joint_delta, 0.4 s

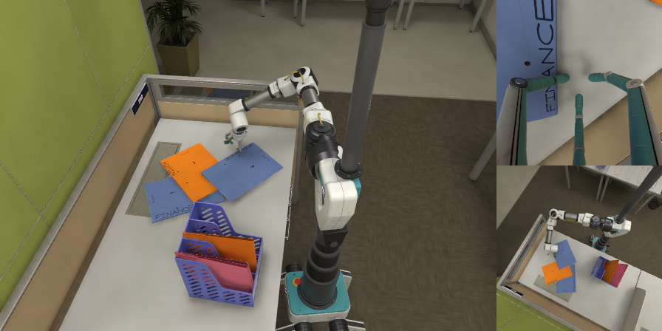R joints 93 96 -119 94 -122 60 -87, 345 -702 23, 8 -43 -90, 16 -88 44, 39, tips 0 -26 199, 22 13 200, -23 13 199. Torso joints 360. Base. Camera 319 766 1452, -1 -67 -74, -100 7 -4

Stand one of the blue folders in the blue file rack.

R491540500630447576640501t500499500i500500500m500500500 B500500500
